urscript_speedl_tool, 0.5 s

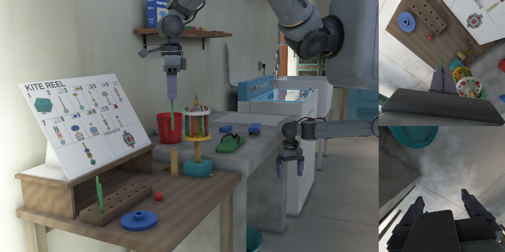R 432 549 1493, 0 100 0, 95 0 31, 94. L -58 132 1117, -1 100 0, -11 0 99, 6. Base. Camera 1147, -1 21 98, 100 3 0

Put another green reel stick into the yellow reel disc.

speedl(in_tool([0.000, 0.000, 0.000, 0.00, 0.00, 0.00]), a=5) # right
rq_move(0) # right
speedl(in_tool([-0.144, 0.137, -0.099, 0.00, 0.00, 0.08]), a=5) # left
rq_move(255) # left
set_base([0.000, 0.000, 0.000])
